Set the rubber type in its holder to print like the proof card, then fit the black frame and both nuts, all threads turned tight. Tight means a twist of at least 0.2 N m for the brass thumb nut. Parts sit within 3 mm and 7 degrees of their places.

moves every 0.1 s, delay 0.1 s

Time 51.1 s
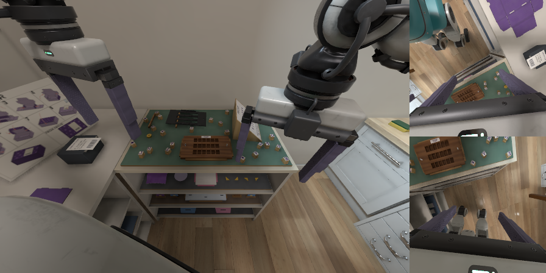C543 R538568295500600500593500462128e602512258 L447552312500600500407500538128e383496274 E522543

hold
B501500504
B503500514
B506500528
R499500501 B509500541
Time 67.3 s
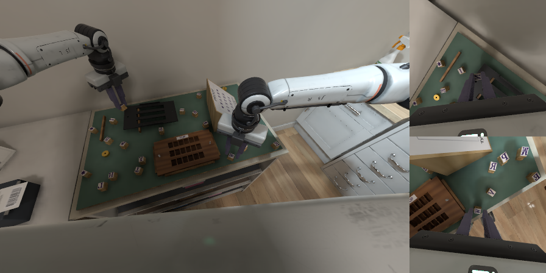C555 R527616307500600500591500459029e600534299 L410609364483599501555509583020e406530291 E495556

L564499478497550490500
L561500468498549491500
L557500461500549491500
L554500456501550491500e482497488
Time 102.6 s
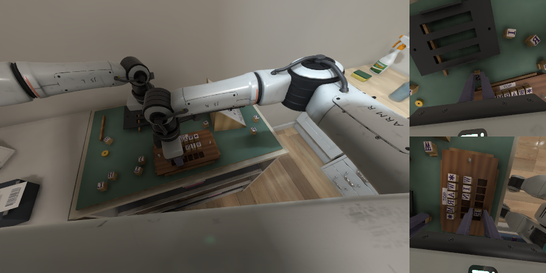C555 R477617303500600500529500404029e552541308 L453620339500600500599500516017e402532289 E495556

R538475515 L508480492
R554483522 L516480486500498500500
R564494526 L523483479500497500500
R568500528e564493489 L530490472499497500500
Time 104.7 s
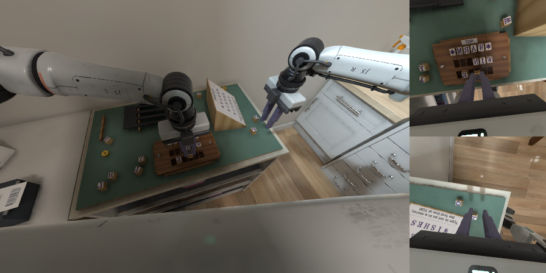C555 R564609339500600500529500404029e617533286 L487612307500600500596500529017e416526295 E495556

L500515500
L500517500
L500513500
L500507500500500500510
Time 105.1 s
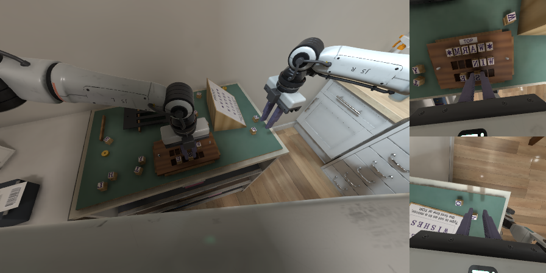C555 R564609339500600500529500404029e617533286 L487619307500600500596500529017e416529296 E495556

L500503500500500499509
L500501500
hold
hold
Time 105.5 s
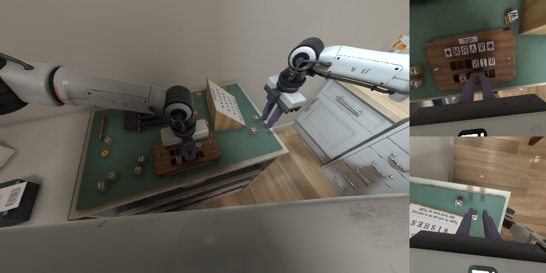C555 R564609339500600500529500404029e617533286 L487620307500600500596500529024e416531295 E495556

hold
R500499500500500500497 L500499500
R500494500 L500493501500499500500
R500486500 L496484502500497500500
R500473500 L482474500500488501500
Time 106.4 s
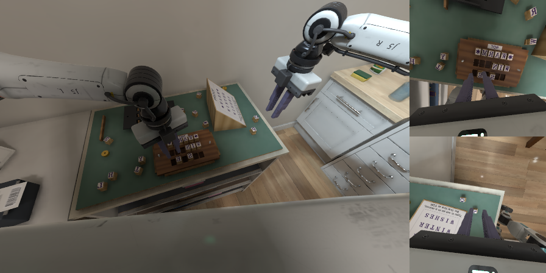C555 R564592339500600501529501404026e617528286 L469608304500600501577500563026e402524288 E495556

R481489503498498499500 L432500480499458500500
R464497505497497498500e471492524 L432501480499457500500
R447499508496495498500 L432502480499458501500
R437500510496494498500 L436509481499461501500
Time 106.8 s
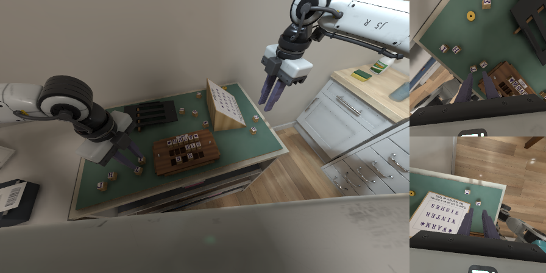C555 R552587341501600497533497406026e610524292 L440607295501600501524499597029e376524264 E495556

R434501510496494498500 L445515483499466501500
R433500511495494498500 L462518488499477501500
R433500511495494498500 L480516494500488501500
R438501510496494499500 L492510498500495501500
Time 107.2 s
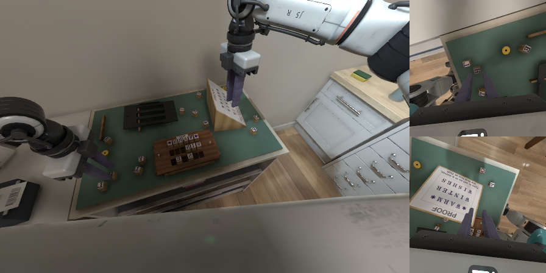C555 R523586346506599489541488410026e583523306 L420613289501600500481500598029e366530239 E495556

R447503508497495499500
R465511506499496500500
R482522504500498500500 L500500500
R494533503
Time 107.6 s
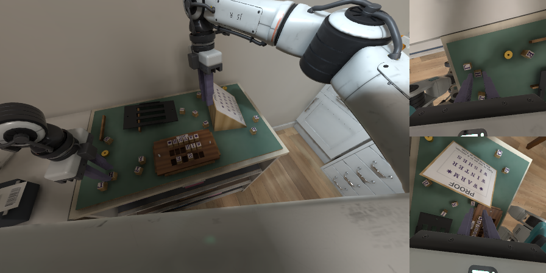C555 R503590348508599485547483413026e555525309 L419615288500600500478500598029e366531238 E495556

R498540501
R500543500
R501541500
R500530500
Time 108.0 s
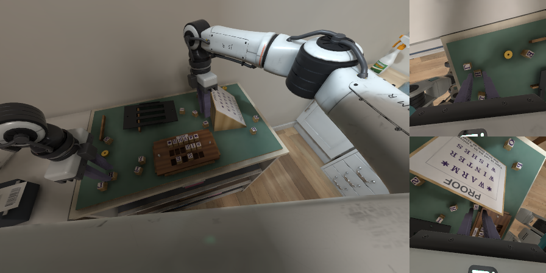C555 R502607348508598485547483413026e552534309 L419615288500600500478500598029e365531238 E495556

R500519501
R500509501
hold
hold
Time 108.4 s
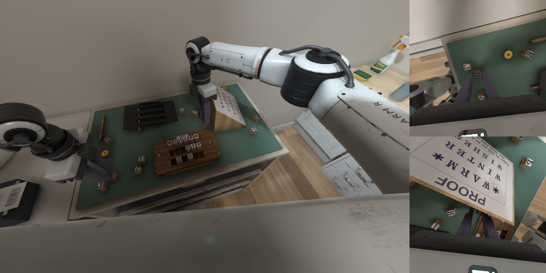C555 R502615349508599485547483413026e552539308 L419615288500600500478500598029e365531238 E495556

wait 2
L500503500
L500507501
L500511501
L500513500
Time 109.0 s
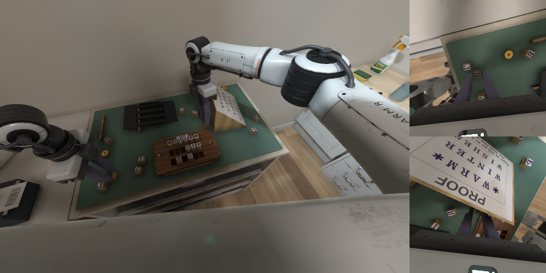C555 R502614349508599485547483413026e552538308 L419616289500600500478500598029e365531238 E495556

L500510500
L500505500500500500484
hold
hold
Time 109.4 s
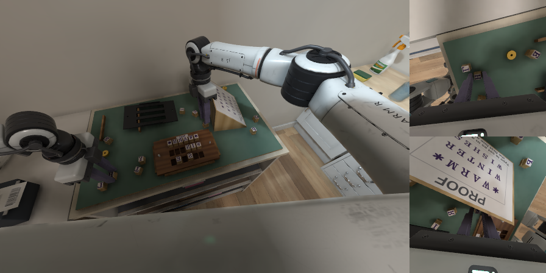C555 R502614349508599485547483413026e552538308 L419621289500600500478500598029e366532239 E495556

L500500500
hold
hold
L500499500
L500493500500502500493
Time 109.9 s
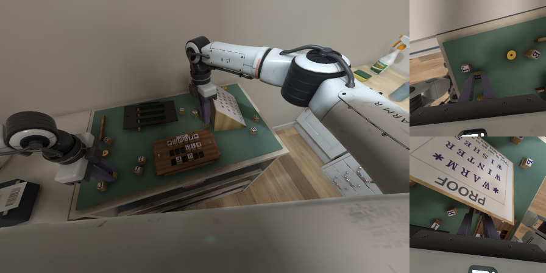C555 R502614349508599485547483413026e552538308 L419621289500600500478500598020e366532239 E495556

L503485501500505500504e501494501
L511477503500515500500e503491509
L520475505500527500500e506489519
L529484507500539500500e510490530
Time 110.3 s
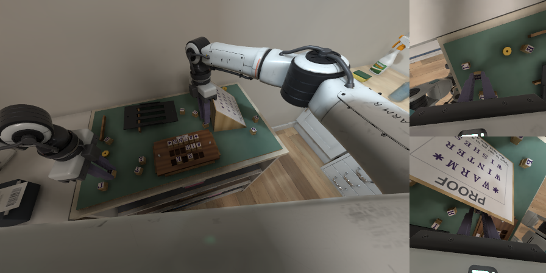C555 R502615349508599485547483413026e552539309 L421615289500600500490500599020e366531240 E495556

L535494508500548500500e514491538
L537499509500551500500e518493541
L538500510500552500500e522494542
L538500510500552500500e524495540
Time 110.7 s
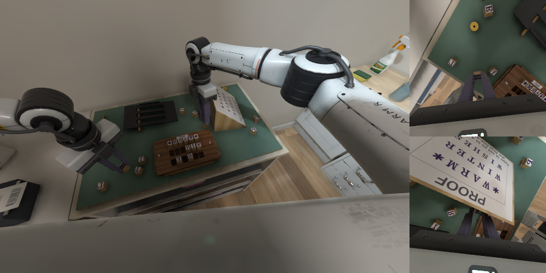C555 R502615349508599485547483413026e552539308 L435610293500600500555500584020e372526256 E495556

L537500510500552499500e524495535
L537500509500552499500e526496533
L537500509500552499500e528497531
L538500510500552499500
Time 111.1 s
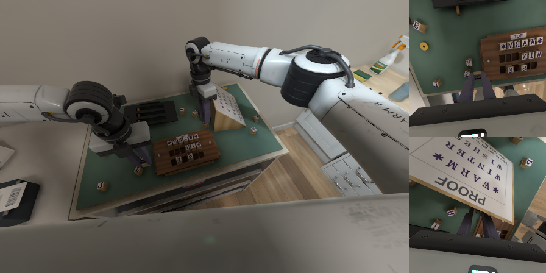C555 R502615349508599485547483413026e552539308 L452611297499600500598501519020e383524273 E495556

L538500510500552499500
L537500509500552500500
L537500509501552499500e533498522
L534501509501548499500e530499518
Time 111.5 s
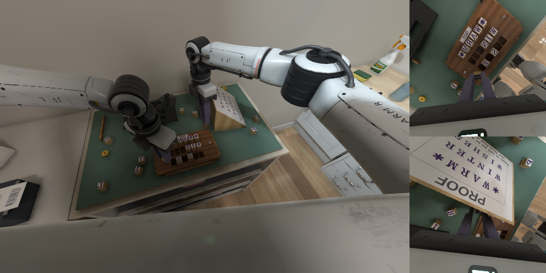C555 R502615349508599485547483413026e552538308 L468610301499600499582500443020e398524286 E495556

L530501508500542499500
L521503505500529500500
L510505503500515500500
L503504501500506499500
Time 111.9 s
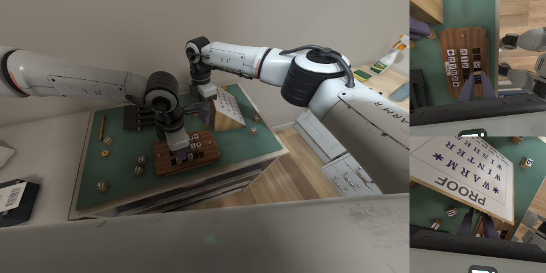C555 R502615349508599485547483413026e552538308 L481611305499600500535500406020e410524293 E495556

hold
hold
hold
hold
R500503499 L500505500
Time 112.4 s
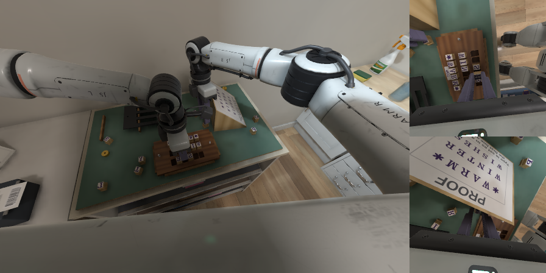C555 R502615349508599485547483413026e552538308 L482612305500600500530500404020e410525293 E495556

R501507499 L499510500
R501511499 L499515500
R501513499 L500517500
R500510498 L500513500
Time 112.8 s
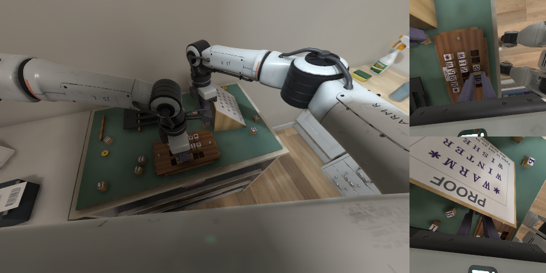C555 R502617348508599485547483413026e552540308 L482616305500600500530500405020e410527293 E495556

R500506499500500500486 L500507500501500500510
L500503500501500500509
hold
hold
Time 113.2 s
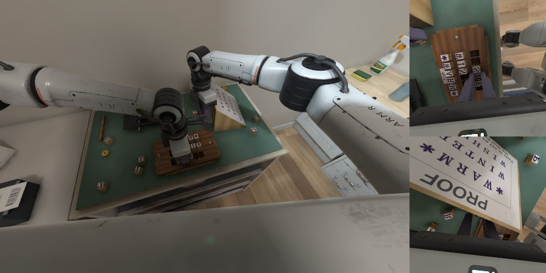C555 R502620348508599485547483413026e552542308 L482620305500600501530500404020e411529294 E495556

hold
hold
L500498500
L500492500500499500500
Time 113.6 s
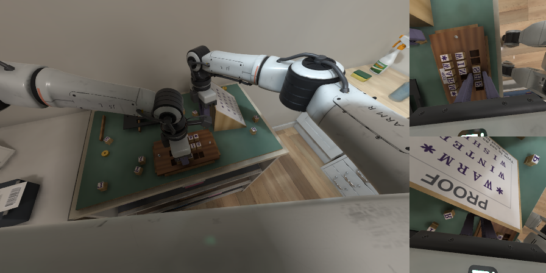C555 R502620348508599485547483413018e552541308 L482620305500600500530500404029e411529294 E495556

L498484499500496500500
L492475498499485500500
L484470497499472500500
R501498499 L478479494500460500500e479485487
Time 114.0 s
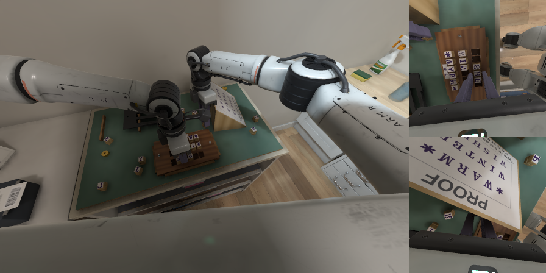C555 R502620348508599485547483413018e552541308 L480613304500600500540500408029e408526292 E495556

R501494499 L474492493500452501500e477490486
R500485496500501500500 L473498492500448500500e476496484
R499476490 L472500492500447500500e474498482
R499471479500502500500 L472500492499447500500e475499481
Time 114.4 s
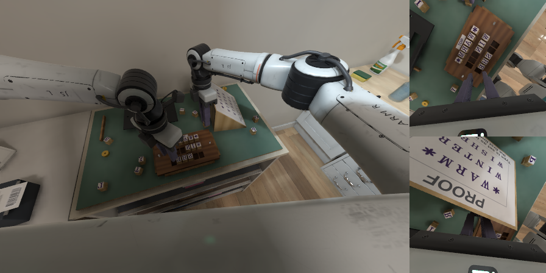C555 R502617347508599485546483413017e554540308 L469608301500600500589500454029e398522285 E495556

R501471469499504500500 L472500492499447500500
R507477461499505500500 L472501492499447501500
R513484456499505500500 L472500493500447501500
R521491456499506500500 L472500493500447501500e479500477
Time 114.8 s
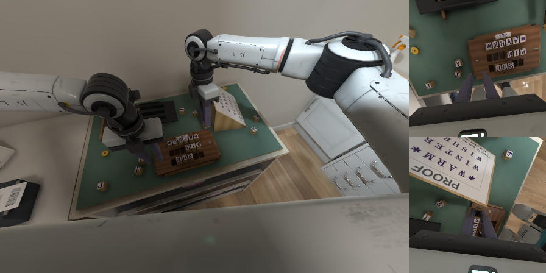C555 R503605335507599486542484411017e565533309 L457608298501600500594500533029e387522276 E495556

R529498460499506500500 L472501492500447500500e480500475
R535503468498506500500 L474507493500451500500
R538508475498505499500e541501488 L478514494499457500500
R534515483499504499500e533503489 L485517495499470500500
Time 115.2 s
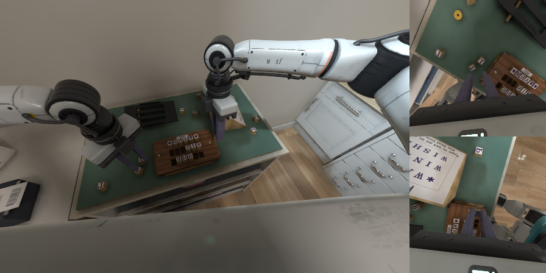C555 R515604318505599485534484407017e584532306 L445609295501600501543499590029e378524265 E495556

R526520490499504500500 L492516498500484501500
R516517494 L497510499500494501500
R508510498 L499503500
R503504499
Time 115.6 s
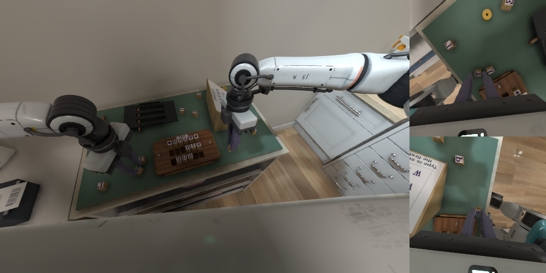C555 R527610312504599484529483406017e595534302 L440615293500600500514500599029e375527262 E495556

L500500500
hold
hold
hold
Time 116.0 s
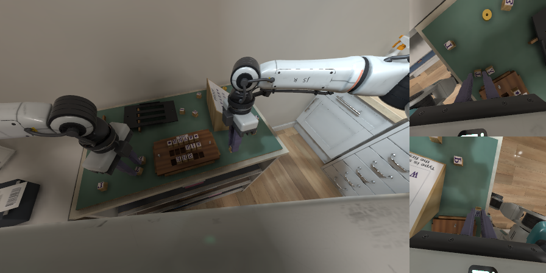C555 R528612312505599484529483406017e596535301 L440615293500600500514500599029e375527262 E495556

R500506500 L500503501
R500512501 L500507501
R500517501 L500511500
R500519500 L500513500
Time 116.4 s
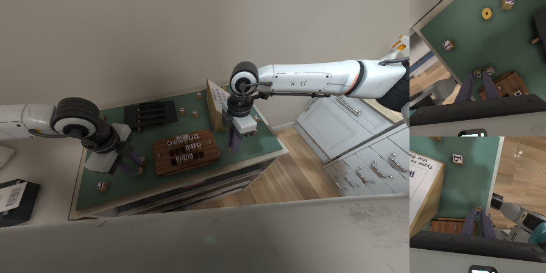C555 R528615312505599483529483406017e595536301 L440617294500600500515500599029e375528263 E495556

R500515500 L500510500
R500509500501500500510 L500506500500500500484
R500503500500500500509
hold
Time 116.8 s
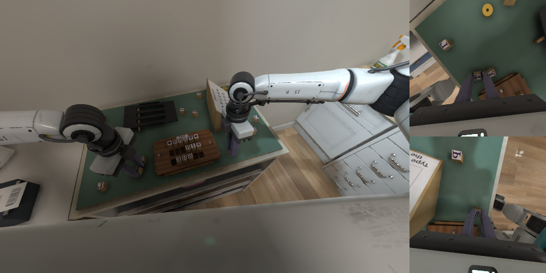C555 R528620312505599484529483406017e595539302 L440621294500600500515500599029e376530264 E495556

hold
hold
hold
R500499500 L500498500
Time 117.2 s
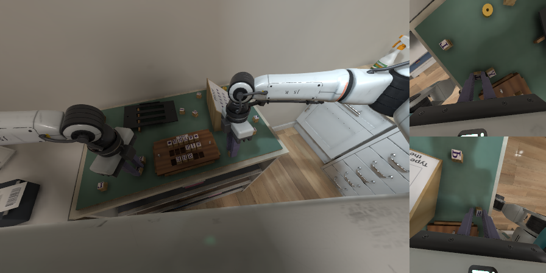C555 R528621312505599484529483406026e595539302 L440621294500600500515500599020e376530264 E495556

R501492501 L500492500500501500504
R505483504501500500500 L502485501500505500500
R519476514503500501500 L508478504500516500500e504487505
R533473525505500501500 L514475507500528500500e510484512
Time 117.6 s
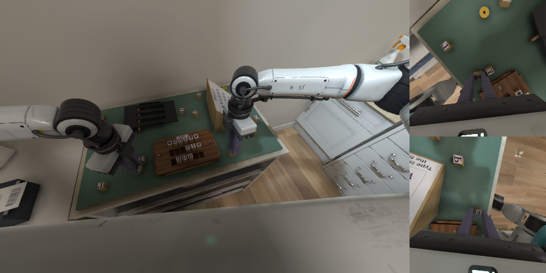C555 R530616313505599485529484406026e596538301 L441616294500600500521500598020e376528263 E495556

R547482535506500502500 L521483511500540500500e516489520
R555494541506500502500 L525494513500548500500e520495525
R556500542507500502500 L526500515500552500500e522497526
R550500537507500501500 L526500515500553500500
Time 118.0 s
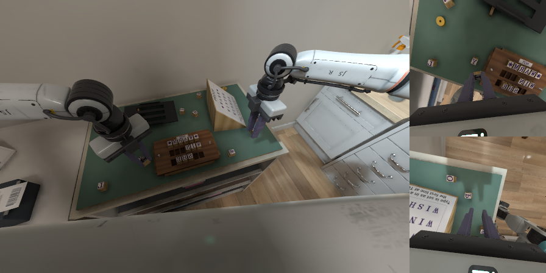C555 R551610329501600494529494405026e610533293 L451611299500600500575500566020e382523271 E495556

R534500525505500501500 L526500514500553499500
R518500513 L526500514500553499500
R507500506 L526500514501553499500e522499518
L526500514501553500500e524500518
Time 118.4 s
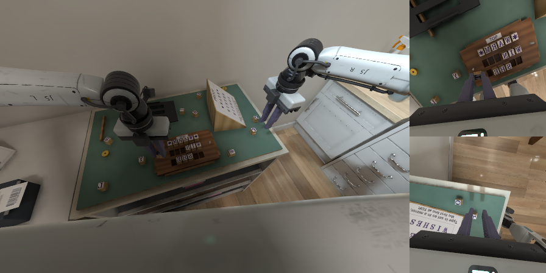C555 R564610339499600499530499405026e617533286 L462611305500600499600500491020e392524282 E495556

L526500514501553500500e525501517
L526500514500552500500e523502515
L524501513500549499500e523502513
L521501512500543499500
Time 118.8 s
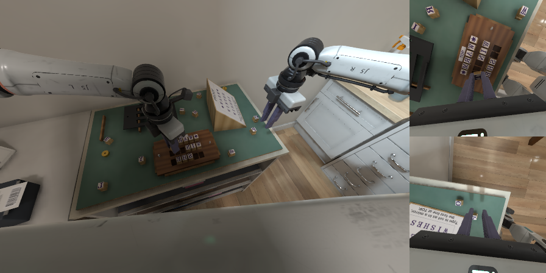C555 R564609339500600499530499404026e617533287 L474611311499600500564500423020e403524289 E495556

L514503508500530500500
L508505504500516500500
L503504502501506500500
hold
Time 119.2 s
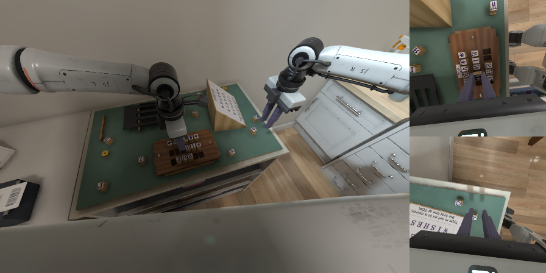C555 R564609339500600499530500404026e617533287 L479612315500600500530500405020e410525293 E495556

hold
hold
hold
L499505500
L499510500
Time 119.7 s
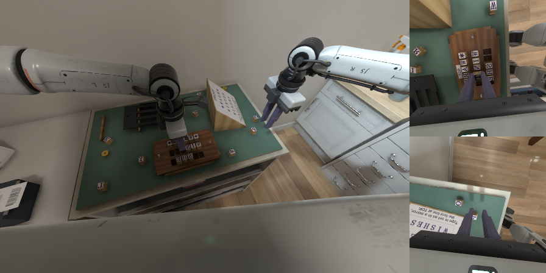C555 R564609339500600499530500404026e617533287 L479612315500600500530500404020e410525293 E495556

L499515500
L500517500
L500513499
R500500500501500500500 L500508500500500499510
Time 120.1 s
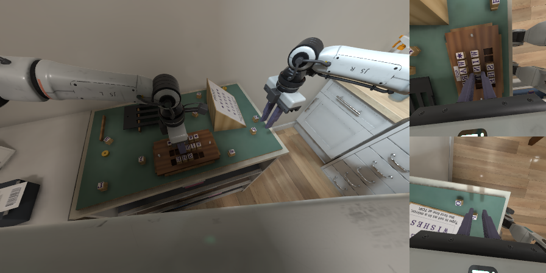C555 R564609339500600499530500404026e617533287 L479619315499600500530500405020e411528293 E495556

L500504500500501499509
hold
hold
R500500500500500500503 L500498500
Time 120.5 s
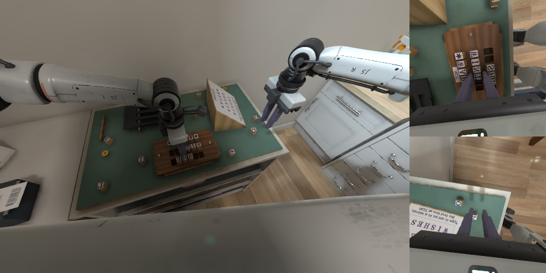C555 R564609339500600500530500404026e617533286 L479620315500600500529500404029e410530293 E495556

R497500498500496500500 L500492500
R492500494500490500500 L499484501500498500500
R481500486500477500500 L491472501500492500500
R471500478500464500500e493497507 L481462502500483500500
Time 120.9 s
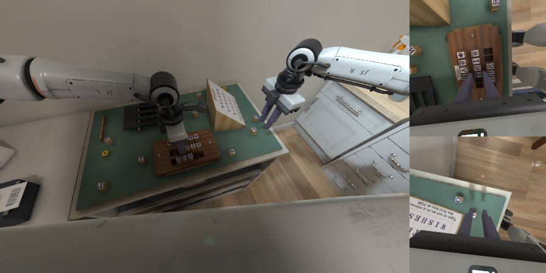C555 R561609337500600500540500409028e617533286 L478615315500600500532500405029e409528293 E495556

R463500473500455500500e489497511 L466457505500470500500
R459500471500451500500e486499514 L453457507499458500500
R459500469499449500500e483500515 L446458508499452500500
R460500470499449500500e481500516 L443462508499450501500
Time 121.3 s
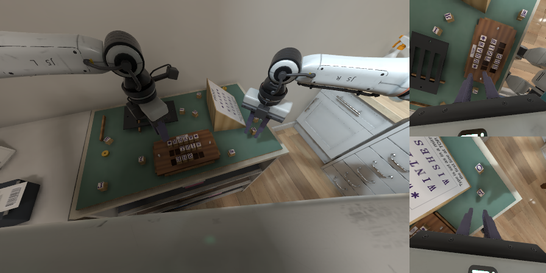C555 R545610325500600500590500456029e612533290 L462596317501600500574500433029e397519284 E495556

R463505472500453500500e478502516 L443475508499449501500
R467510476500459500500e477503515 L443491509499449501500
R477512484500472500500e483506510 L443507509500449501500e489501486
R488513491499486500500e491507505 L443520509500449500500e479509475
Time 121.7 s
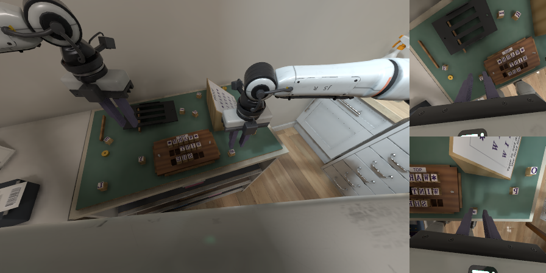C555 R529612314500600501598499522029e603533298 L436588321500600500600500505029e383515270 E495556

R496509496499495501500 L443532509501449500500
L443541508500450501500
R500500501500500500500 L448543508500454501500
L455542507500460501500
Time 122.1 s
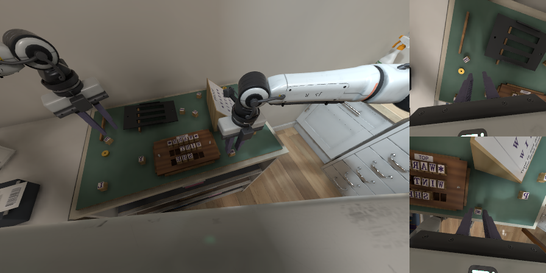C555 R527615312500600500596500529029e601535299 L411603324500600499568500573029e375521261 E495556

L469532505500473501500
L484520503501486501500
L494509501501494500500
L499503500
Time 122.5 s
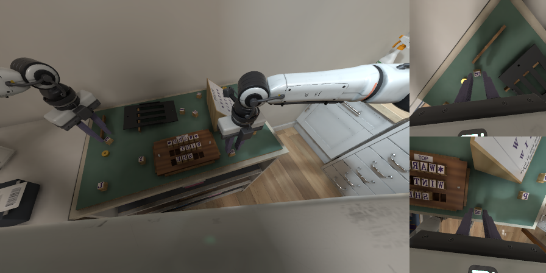C555 R527615312500600500596500529029e600535299 L400615326500600500538500592029e373527259 E495556

hold
hold
hold
hold
L500503500
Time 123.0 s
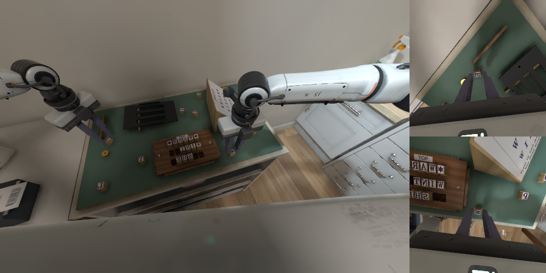C555 R527615312500600500596500529029e600535299 L400615326500600500538500592029e373527259 E495556

L500507500
L500511499
L500513499
L500510500
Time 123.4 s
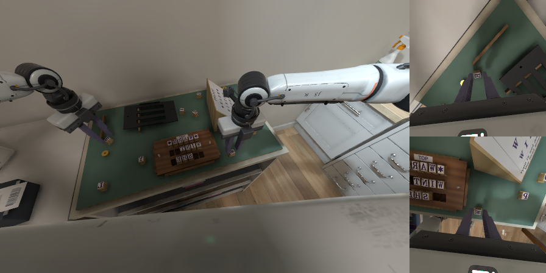C555 R527615312500600500596500529029e600535299 L400618326500600500538500592029e373528259 E495556

L500505501500501500484
L500502500
hold
hold
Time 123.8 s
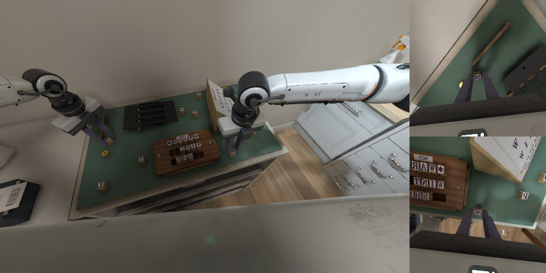C555 R527615312500600500596500529029e600535299 L400621326500600500539500592029e374529260 E495556

hold
hold
L501499500
L501494500500501500504e500494499
L504486500500503500500
